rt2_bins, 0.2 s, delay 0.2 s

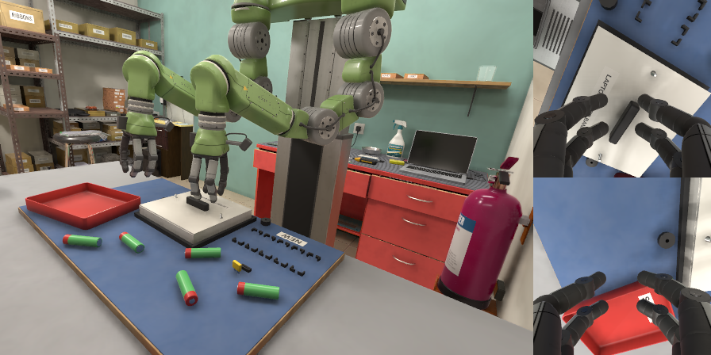R 512 -193 100, 11 -1 -99, 13 99 0, 34, tips 19 -25 146, 18 25 147, -18 25 147, -18 -25 147. L 462 36 89, 0 -1 -100, 89 46 0, 33, tips 19 25 147, 18 -24 147, -18 -23 146, -18 24 146. Base. Camera 878 488 314, -78 -55 -28, -59 80 9

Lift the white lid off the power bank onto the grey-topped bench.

0 128 127 128 128 128 146 186 128 128 128 128 128 128 128 128 128 128 128 128 132 122 128 128 129 96 189 128 128 128 128 128 128 128 128 128 128 128 128 128 128 128
